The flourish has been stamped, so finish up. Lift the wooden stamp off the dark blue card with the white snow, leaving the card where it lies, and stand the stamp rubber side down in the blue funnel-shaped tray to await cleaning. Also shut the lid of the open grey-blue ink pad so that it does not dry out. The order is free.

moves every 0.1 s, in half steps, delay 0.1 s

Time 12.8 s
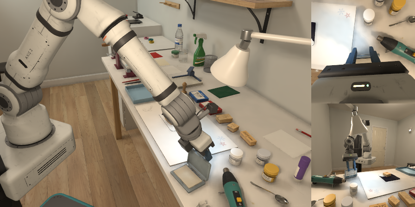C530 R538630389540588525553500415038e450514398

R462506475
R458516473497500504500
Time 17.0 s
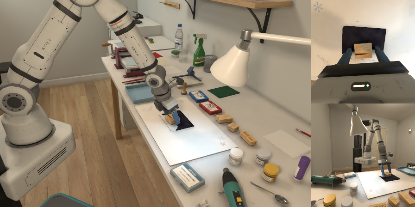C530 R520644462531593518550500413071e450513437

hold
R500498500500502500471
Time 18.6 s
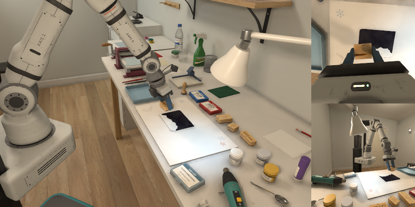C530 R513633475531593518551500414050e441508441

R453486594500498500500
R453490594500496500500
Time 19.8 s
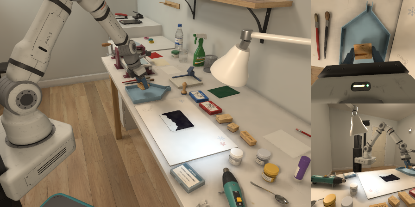C530 R486637529530593520555500417050e429513469

hold
hold
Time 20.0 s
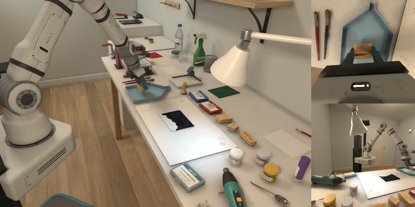C530 R486639531530593520556500417050e429514471

hold
hold
R500512500
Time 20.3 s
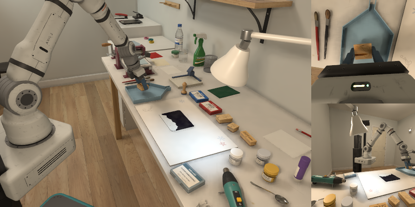C530 R486639530530593520556500417050e429514471

R500524500
R500526500
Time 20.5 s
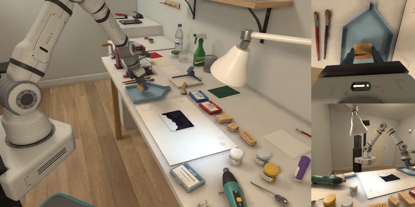C530 R486639530530593520555500417050e430515471

R499522498
R499516498
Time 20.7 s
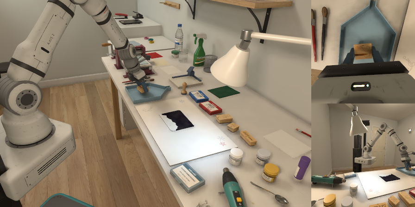C530 R486643530530593520555500417050e431517473

R500514500
R500508500
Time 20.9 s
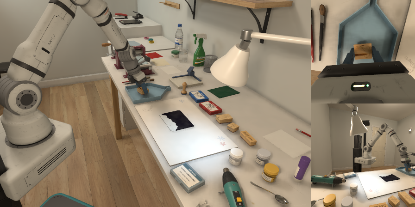C530 R486645530530593520556500417050e431517473

hold
hold
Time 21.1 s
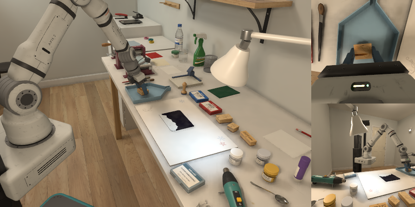C530 R486645530530593520556500417050e432518474

R500502500500500500520
hold
hold
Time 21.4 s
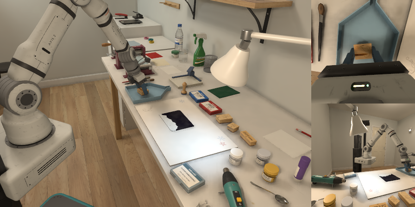C530 R486645530530593520556500417050e432518474

hold
hold
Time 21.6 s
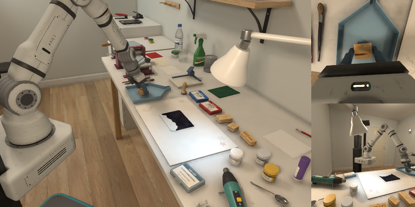C530 R486646530530593520556500417063e432518474

hold
R499490498
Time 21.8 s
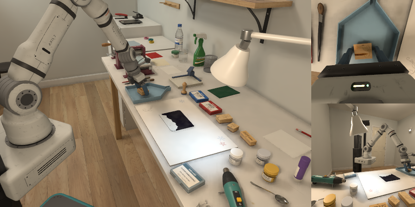C530 R486646530530593520556500417070e432518474

R496470497
R491448491500500500505
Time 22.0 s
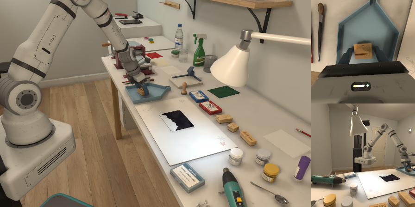C530 R486645530530593520555500417070e431517473

R484432484
R479428475500500500512
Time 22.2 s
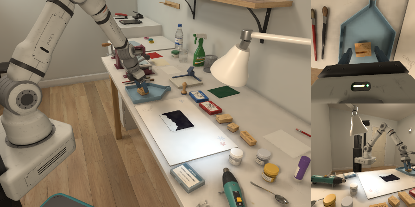C530 R484638529530593520555500417070e427512468

R474430469
R475444470500500500503
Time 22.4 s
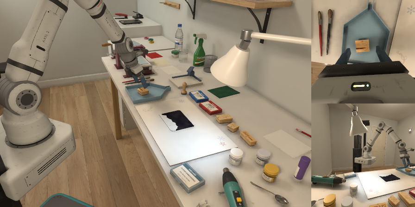C530 R483632527530593520556500417082e425509465

R480458477
R490476485
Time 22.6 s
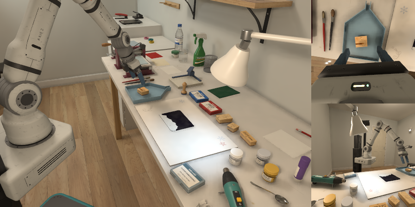C530 R479624523530593520556500417085e419503459

hold
R500498500
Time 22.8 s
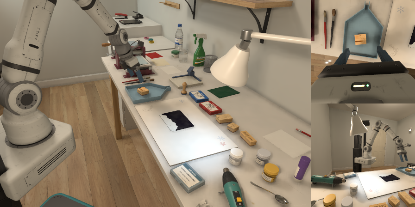C530 R478622522530593520556500417085e419503458

hold
hold
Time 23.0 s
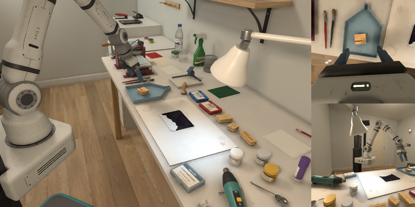C530 R478622522530593520556500417085e419503457

hold
hold
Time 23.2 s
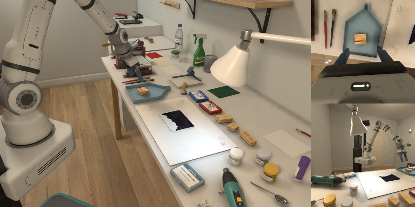C530 R478622522530593520556500417085e419503457

hold
hold
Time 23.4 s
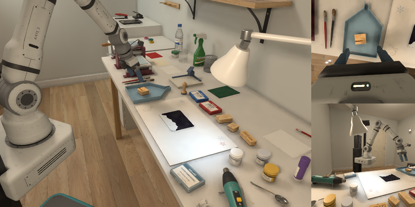C530 R478622522530593520556500417085e419503458

hold
hold
